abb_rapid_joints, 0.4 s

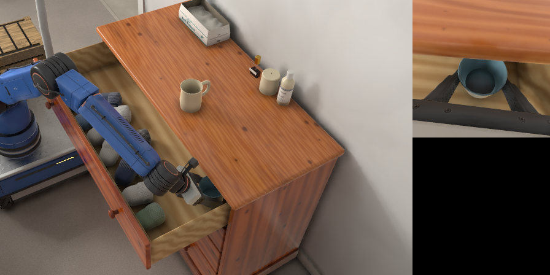R joints -17 45 64 47 62 92, 1155 393 36, 4 69 -72, 100 -8 -1, 91. Camera 1911 -228 1427, -53 40 -75, 54 84 7
MoveAbsJ [-17.4,45.1,63.8,47.2,62.0,92.3], vmax, fine, tool0;
g_MoveTo 91.4;

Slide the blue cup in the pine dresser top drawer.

MoveAbsJ [-16.8,44.1,65.3,47.4,62.1,91.5], vmax, fine, tool0;
g_MoveTo 88.2;
